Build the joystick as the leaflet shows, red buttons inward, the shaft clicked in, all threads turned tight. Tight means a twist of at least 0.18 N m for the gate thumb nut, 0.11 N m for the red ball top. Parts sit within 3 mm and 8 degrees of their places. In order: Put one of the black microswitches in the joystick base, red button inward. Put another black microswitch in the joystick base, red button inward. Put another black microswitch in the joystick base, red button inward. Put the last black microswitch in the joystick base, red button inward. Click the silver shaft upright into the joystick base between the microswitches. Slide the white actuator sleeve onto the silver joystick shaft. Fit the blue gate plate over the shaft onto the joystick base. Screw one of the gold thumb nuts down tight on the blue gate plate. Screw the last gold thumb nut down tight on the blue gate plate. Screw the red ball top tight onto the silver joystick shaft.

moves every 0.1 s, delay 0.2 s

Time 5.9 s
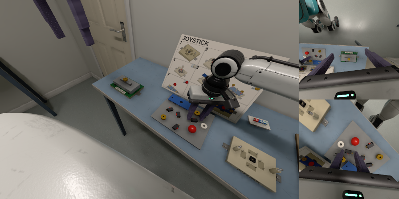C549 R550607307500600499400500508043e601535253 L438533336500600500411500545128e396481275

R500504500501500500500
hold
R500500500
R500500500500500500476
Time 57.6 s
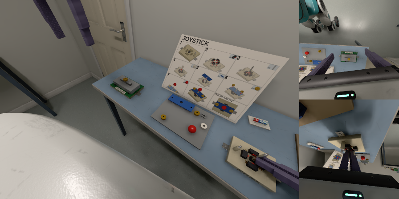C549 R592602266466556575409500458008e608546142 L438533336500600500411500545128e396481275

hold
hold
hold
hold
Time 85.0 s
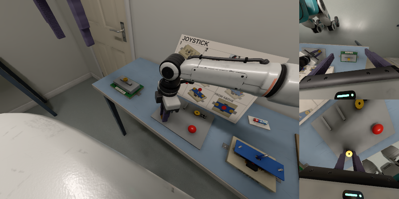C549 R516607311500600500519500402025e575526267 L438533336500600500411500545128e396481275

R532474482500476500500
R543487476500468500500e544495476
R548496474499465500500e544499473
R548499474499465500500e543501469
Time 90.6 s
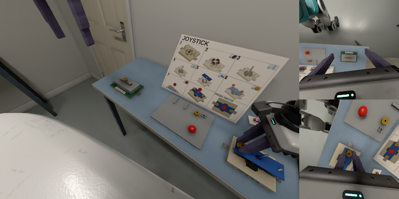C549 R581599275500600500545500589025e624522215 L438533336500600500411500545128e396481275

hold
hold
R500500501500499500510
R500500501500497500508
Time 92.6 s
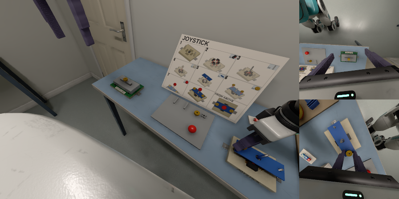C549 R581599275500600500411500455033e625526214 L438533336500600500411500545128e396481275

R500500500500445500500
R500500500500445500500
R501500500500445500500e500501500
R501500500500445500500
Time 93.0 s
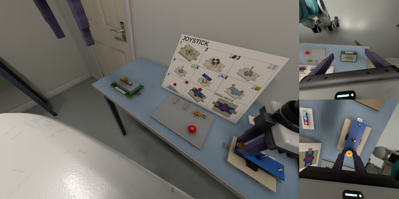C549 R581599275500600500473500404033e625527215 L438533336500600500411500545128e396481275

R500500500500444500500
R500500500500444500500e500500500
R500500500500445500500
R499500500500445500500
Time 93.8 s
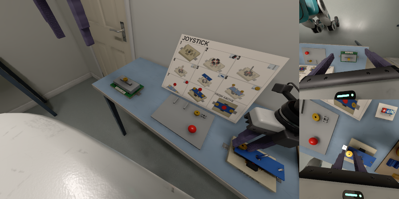C549 R581599275500600500598500483033e625529215 L438533336500600500411500545128e396481275

R500500500500479500500
R500500500500495500500
R500500500500511500500
R500500500500524500500
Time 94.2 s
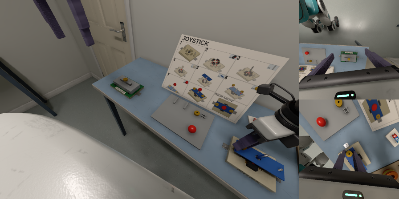C549 R581599275500600500598500518025e625529215 L438533336500600500411500545128e396481275

R500500500500538500500e500495499
R500500500500550500500
R500500500500555500500
R500500500500555500500
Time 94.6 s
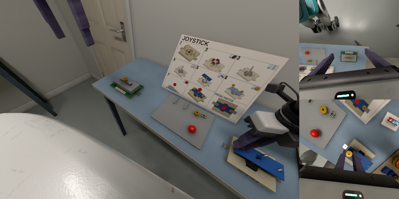C549 R581599275500600500593500464025e625528214 L438533336500600500411500545128e396481275

R499500500500555500500e499497501
R499500500500555500500
R499500500500555500500
R499500500500555500500e499496501
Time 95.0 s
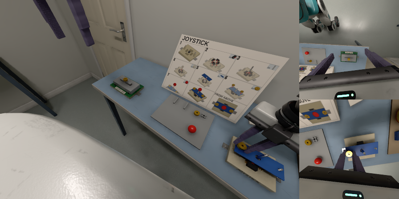C549 R581599275500600500537500407025e625528214 L438533336500600500411500545128e396481275

R499500501500556500500
R499500501500556500500
R499500501500555500500
R499500501500555500500e499495501
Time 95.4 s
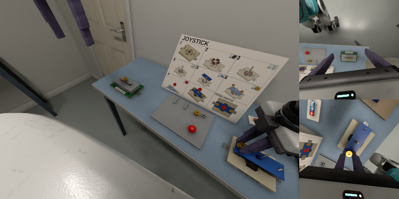C549 R581599275500600500455500411025e625527214 L438533336500600500411500545128e396481275

R499500501500555500500
R499500502501555500500
R499500502501555500500
R500500502501556500500e500497499
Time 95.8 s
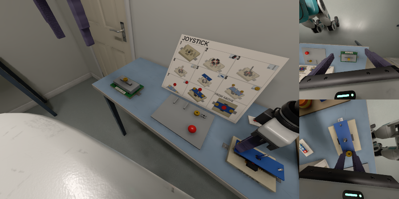C549 R581599275500600500404500473025e625526215 L438533336500600500411500545128e396481275

R500500501500556500500
R500500501500555500500
R500500501500555500500e499496501
R500500501500555500500
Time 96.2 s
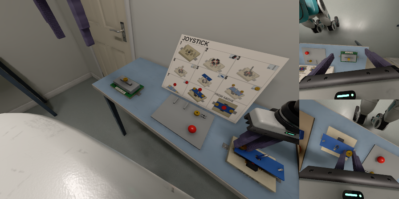C549 R581599275500600500415500553024e625525215 L438533336500600500411500545128e396481275

R500500501500556500500
R500499501500556500500e499496500
R500499501500555500500
R499499501500554500500
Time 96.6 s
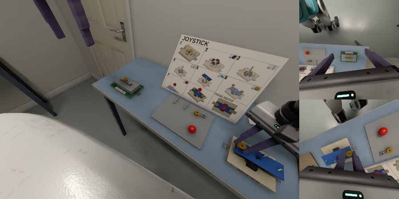C549 R581599275500600500483500599024e624523214 L438533336500600500411500545128e396481275

R499499501500549500500
R499499501500540500500e499495501
R500499501500524500500
hold
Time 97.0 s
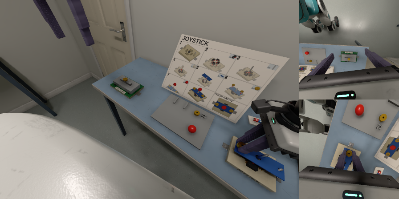C549 R581599275500600500553500585024e624522214 L438533336500600500411500545128e396481275

hold
hold
R500499501500499500510
R500499501500497500509
R500499501500487500500
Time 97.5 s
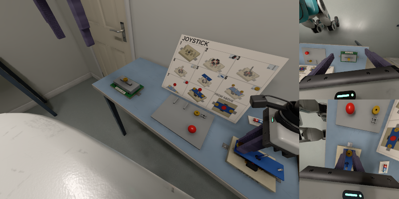C549 R581599275500600500559500581024e624522214 L438533336500600500411500545128e396481275

R500499501500475500500
R500499501500461500500
R500500500500450500500
R500501500500445500500e500500500
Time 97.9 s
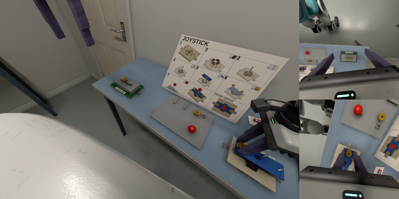C549 R581599275500600500527500596033e624523215 L438533336500600500411500545128e396481275

R500501499500445500500
R499500500500445500500
R500500500500445500500
R500500500500444500500e500501500
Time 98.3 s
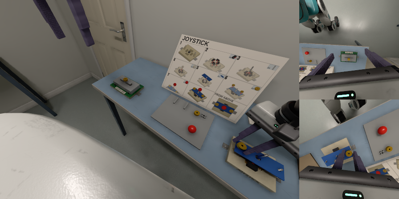C549 R581599275500600500447500585033e625524215 L438533336500600500411500545128e396481275

R500500500500444500500
R500500500500445500500
R500500500500445500500
R500500500500445500500e500500500
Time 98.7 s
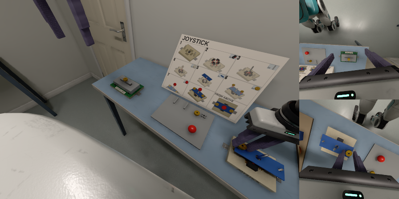C549 R581599275500600500402500518033e625525214 L438533336500600500411500545128e396481275

R500500500500445500500
R500500500500445500500
R501500500500445500500
R501500500500445500500e500500500
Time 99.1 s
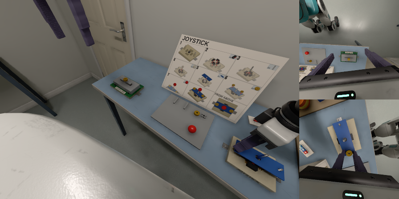C549 R581599275500600500421500439033e625526214 L438533336500600500411500545128e396481275

R500500500500444500500
R500500500500444499500
R500500500500445500500
R500500500500445500500e500500500
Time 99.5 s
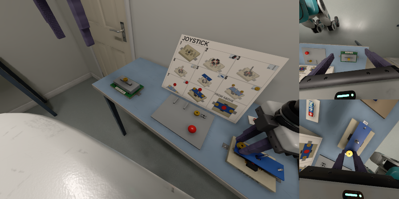C549 R581599275500600500493500400033e625527215 L438533336500600500411500545128e396481275

R500500500500446500500
R500500500500450500500
R500500500500459500479
R500500500500477500500
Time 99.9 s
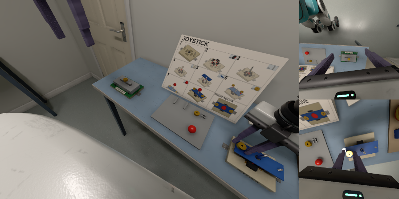C549 R581599275500600500566500425033e625529215 L438533336500600500411500545128e396481275

R500500500500495500500
R499500500500511501500
R499500500501525501500e499496499
R500500500501539500500
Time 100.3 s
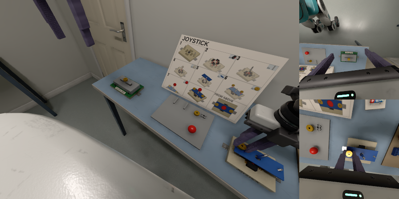C549 R581599275500600500576500435025e625529215 L438533336500600500411500545128e396481275

R500500501500550500500
R500500501500554500500
R500500501500555500500e499496501
R500500501500555500500
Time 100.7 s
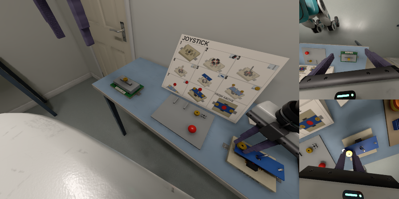C549 R581599275500600500517500401024e625528214 L438533336500600500411500545128e396481275

R500500501500555500500
R500500501500556500500
R500500501500556500500e499495501
R500500501500555500500
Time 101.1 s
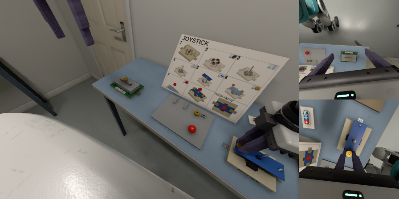C549 R581599275500600500438500421024e625527214 L438533336500600500411500545128e396481275

R500500501500555500500
R500500501500555500500
R500500501500555500500e499494500
R500500501500556500500
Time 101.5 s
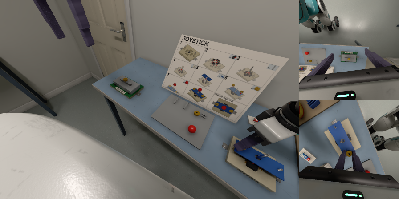C549 R581599275500600500400500493024e625526214 L438533336500600500411500545128e396481275

R500500501500556500500
R500499501500555500500
R500499501500555500500
R500499501500555500500e499495501
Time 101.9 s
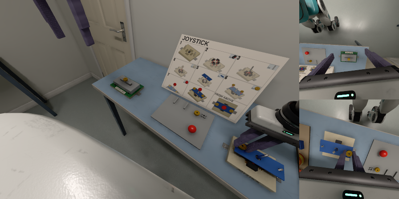C549 R581599275500600500428500569024e625525214 L438533336500600500411500545128e396481275

R500499501500555500500
R500499501500556500500
R500499501500555500500e499495500
R500499501500550500500
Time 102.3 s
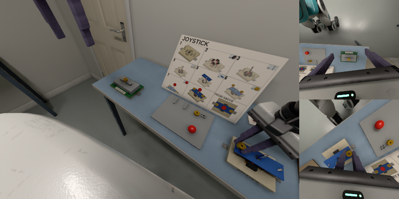C549 R581599275500600500503500600024e625524214 L438533336500600500411500545128e396481275

R500499501500542500500
R500499501500525500500
hold
hold
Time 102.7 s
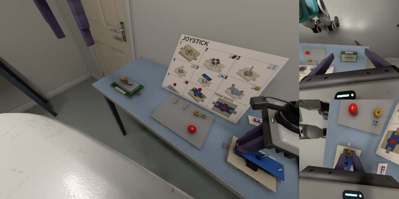C549 R581599275500600500559500581024e624522214 L438533336500600500411500545128e396481275

hold
R500499501500499500510
R500499501500497500509
R500499501500488500500
R500499501500477500500
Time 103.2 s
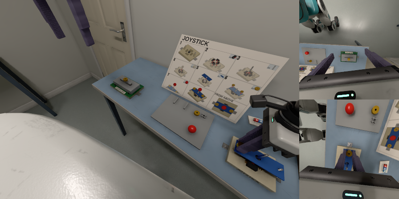C549 R581599275500600500559500581024e624522214 L438533336500600500411500545128e396481275

R500500499499462500500e501500499
R500500499500450500500
R500500500500446500500
R500501500500445500500
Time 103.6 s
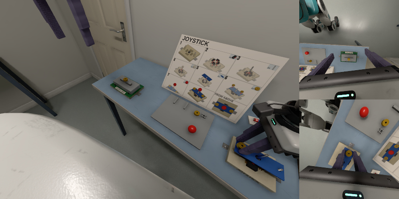C549 R581599275500600500509500600033e624523214 L438533336500600500411500545128e396481275

R500501500500445500500e500501500
R500500500500445500500
R500499500500445500500
R500500500500445500500
